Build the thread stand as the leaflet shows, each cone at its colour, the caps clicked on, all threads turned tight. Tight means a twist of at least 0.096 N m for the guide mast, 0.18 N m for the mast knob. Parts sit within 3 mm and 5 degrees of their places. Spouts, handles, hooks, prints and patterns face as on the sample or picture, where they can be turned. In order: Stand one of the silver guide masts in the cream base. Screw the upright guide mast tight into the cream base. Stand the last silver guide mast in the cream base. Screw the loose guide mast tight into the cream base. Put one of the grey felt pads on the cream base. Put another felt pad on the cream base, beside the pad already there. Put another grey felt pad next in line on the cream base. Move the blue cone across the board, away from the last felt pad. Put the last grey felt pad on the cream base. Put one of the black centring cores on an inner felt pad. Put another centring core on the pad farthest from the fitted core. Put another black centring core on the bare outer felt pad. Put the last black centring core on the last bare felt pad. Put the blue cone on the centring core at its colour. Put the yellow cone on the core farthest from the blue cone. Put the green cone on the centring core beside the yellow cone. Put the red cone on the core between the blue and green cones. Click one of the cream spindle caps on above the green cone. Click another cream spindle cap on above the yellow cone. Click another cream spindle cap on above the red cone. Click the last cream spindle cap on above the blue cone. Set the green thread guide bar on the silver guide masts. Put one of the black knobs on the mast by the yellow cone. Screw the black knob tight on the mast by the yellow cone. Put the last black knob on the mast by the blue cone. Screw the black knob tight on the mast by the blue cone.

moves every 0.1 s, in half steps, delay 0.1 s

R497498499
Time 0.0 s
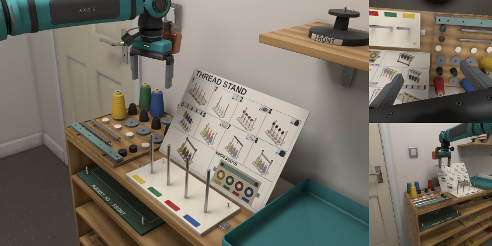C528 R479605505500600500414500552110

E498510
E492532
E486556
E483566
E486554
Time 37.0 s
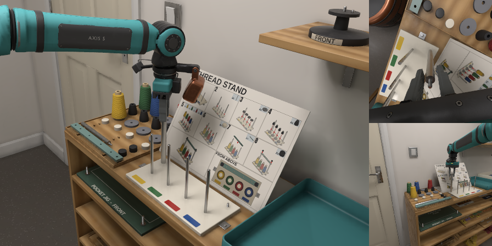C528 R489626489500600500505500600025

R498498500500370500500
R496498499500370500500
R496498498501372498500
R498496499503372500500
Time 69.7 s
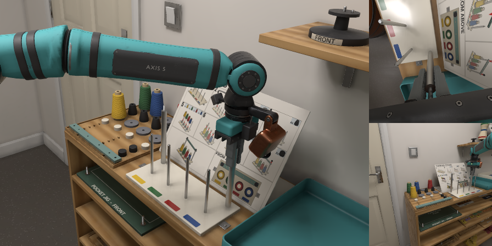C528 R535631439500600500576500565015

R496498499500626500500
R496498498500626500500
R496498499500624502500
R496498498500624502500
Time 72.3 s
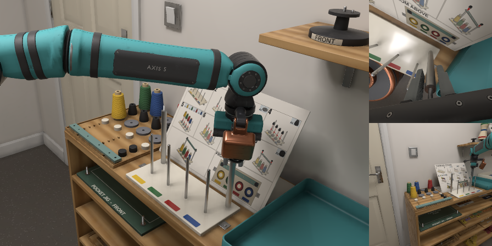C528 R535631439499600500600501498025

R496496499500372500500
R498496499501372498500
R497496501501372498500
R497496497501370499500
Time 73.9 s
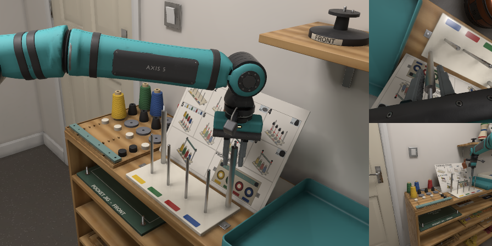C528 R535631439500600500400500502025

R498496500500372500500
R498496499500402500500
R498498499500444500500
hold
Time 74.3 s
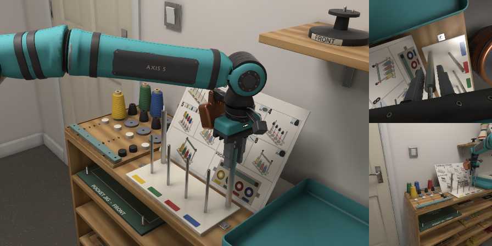C528 R535631439500600500425500434025

R497498500500496500482
hold
hold
hold
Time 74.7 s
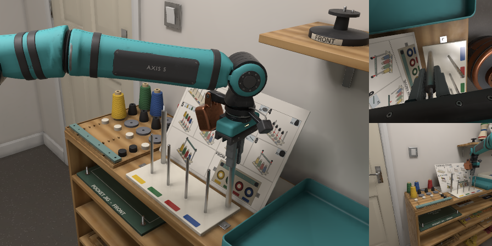C528 R535631439500600500431500427015

R496496498500502500500
R496496498500532500500
R496496498500574500500
R497496500500610500500
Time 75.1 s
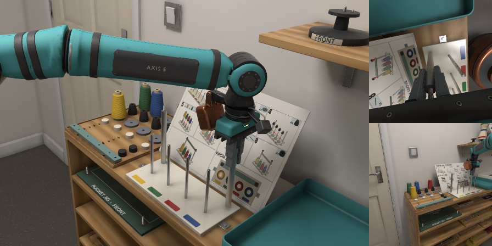C528 R535631439500600500425500434015

R496496499500626500500
R496496498500630500500
R496496499500630500500
R496496500500630502500
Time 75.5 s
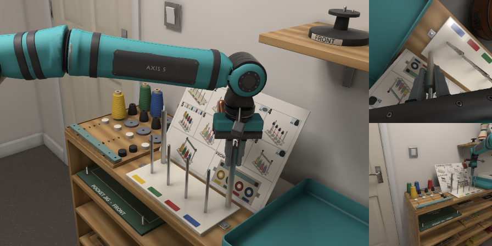C528 R535631439500600500400500503015

R496496501498628500500
R497496499498628501500
R497496499498628501500
R497496500498630501500
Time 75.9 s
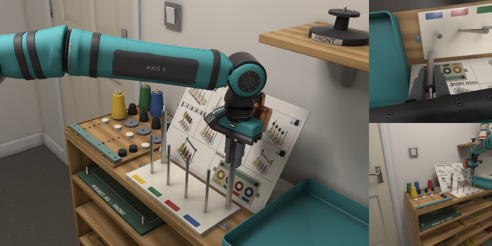C528 R535631439500600500431500572015

R496496499499630502500
R496496498499630502500
R496496499499630502500
R496496500500628502500
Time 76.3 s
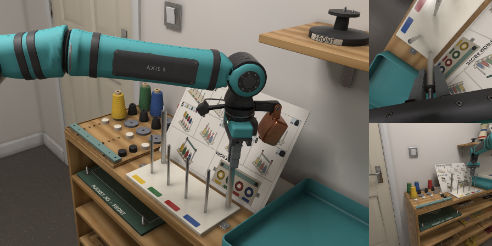C528 R535631439500600500503500600015

R498496498500628502500
R497496499498628501500
R497496499498630501500
R496496498498630501500
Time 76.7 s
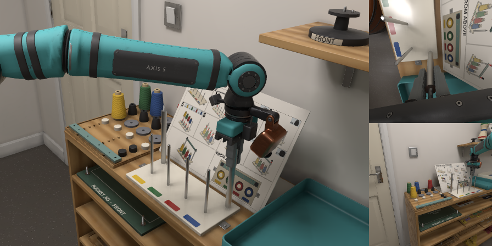C528 R535631439500600500572500569015

R497496498500630500500
R496496498499630502500
R496496499499628502500
R496496498500628502500
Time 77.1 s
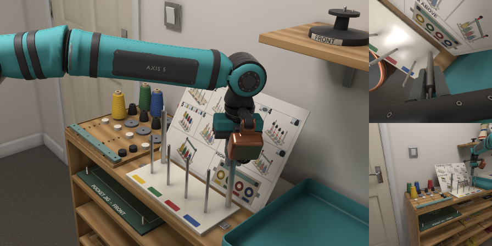C528 R535631439500600500600500497015

R496496499500628500500
R497496499500630500500
R496496497500628500500
R496496498500598500500
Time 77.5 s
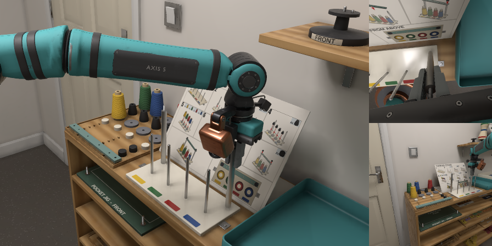C528 R535631439500600500569500428015

R496496499500556500500
hold
R496496498
hold
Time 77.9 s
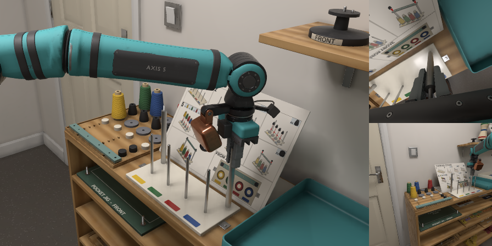C528 R535631439500600500541500409015

R498496499500500500500
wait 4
R496496498500500500510
hold
hold
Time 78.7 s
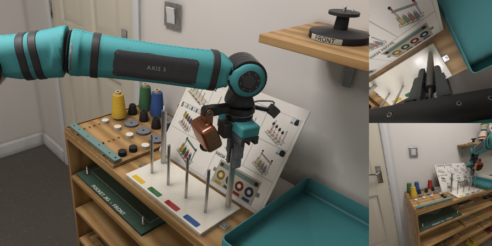C528 R535631439500600500540500408025

R497498501
R497498501500476500500
R496498498500434500500
R496496498500396500500
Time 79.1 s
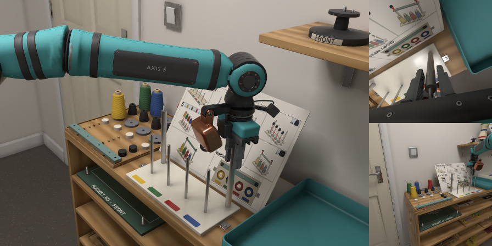C528 R535631439500600500547500412025

R497496498500376500500
R497496500500370500500
R497498500500370500500
R497496499500370500500
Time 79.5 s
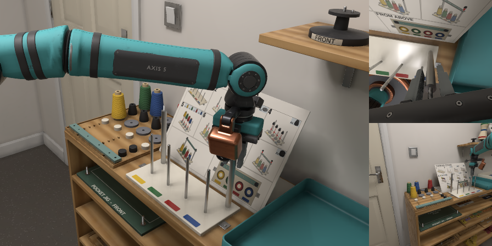C528 R535631439499600500594500466025

R498496499502372499500
R498496500502372500500
R498498500500372500500
R498498499501370498500
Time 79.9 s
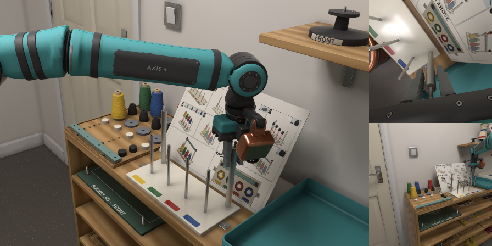C528 R535631439499600500591501542025

R496496500501370498500
R496496499501370499500
R497496500500372500500
R497498499500372500500
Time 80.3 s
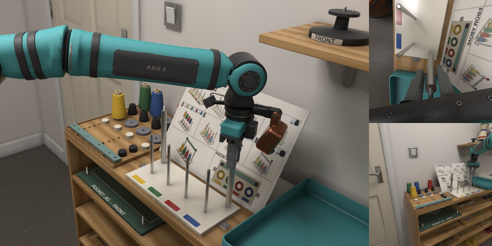C528 R535631439500600500535500594025

R498498499502372499500
R498496498502370500500
R498496500502370500500
R498496499500370500500
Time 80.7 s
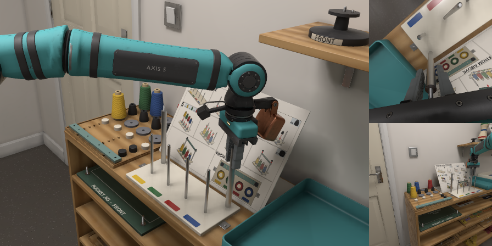C528 R535631439500600500458500591025

R497498501500372500500
R496496499500372500500
R497496500502372499500
R497496499502370499500
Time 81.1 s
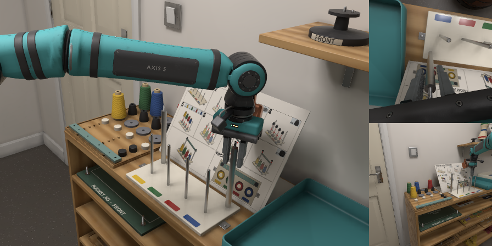C528 R535631439500600500406500535025

R498498499502370499500
R498498498500370500500
R498498500500372500500
R498496499500394500500
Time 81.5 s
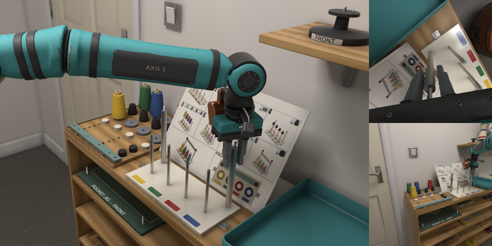C528 R535631439500600500409500458025

R497496501500436500500
hold
hold
R499498499500500500483
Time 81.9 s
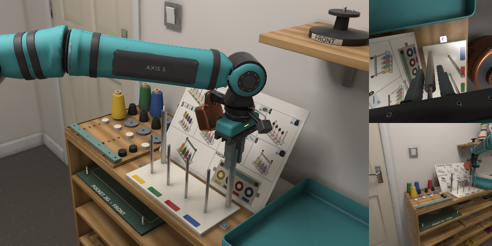C528 R535631439500600500431500428025

hold
hold
hold
R496498498500524500500
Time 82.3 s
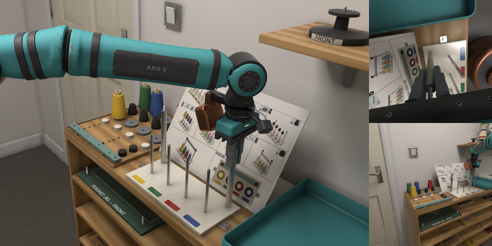C528 R535631439500600500431500428015

R496498498500566500500
R496498499500604500500
R497498498499622502500
R496498498499628502500
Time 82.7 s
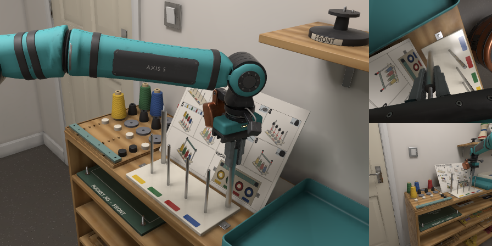C528 R535631439500600500408500461015

R496498499500630500500
R496498500500630500500
R496498498498630500500
R498498499498630501500
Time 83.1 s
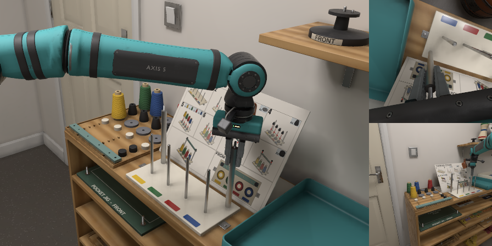C528 R535631439500600500407500537015

R496498497498630501500
R496498498498630501500
R496498499499630502500
R496498498499630502500
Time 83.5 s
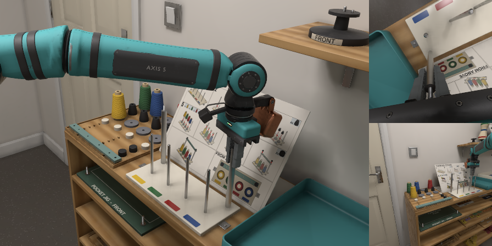C528 R535631439500600500460500592015

R496498499499630502500
R496498500500628502500
R496498498498628500500
R496498499498628501500
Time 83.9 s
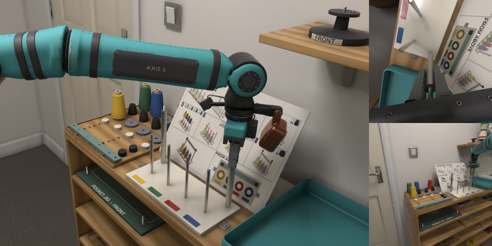C528 R535631439500600500537500593015

R497498499498630501500
R497498500498630501500
R496498499499630502500
R496498500500630500500
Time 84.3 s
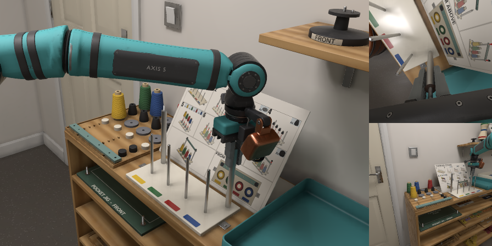C528 R535631439500600500592500540015

R496498499500630500500
R496498500500628502500
R496498498500628502500
R498498499501628502500
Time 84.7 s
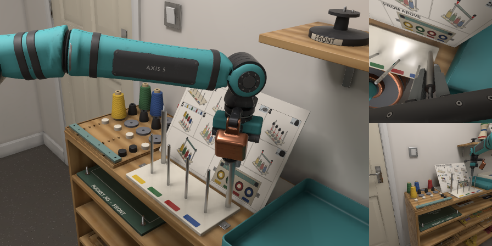C528 R535631439500600500593500463015

R497498499500630500500
R497498500498606501500
R497498500500564500500
hold
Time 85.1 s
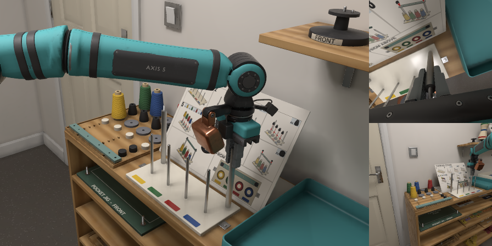C528 R535631439500600500546500411015

R496498498500506500500
hold
hold
R496498498499500502510
hold
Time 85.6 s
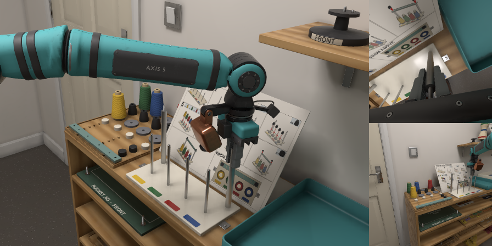C528 R535631439500600500541500409015

R498496499
hold
R497496501501476498500
R497498501501434498500
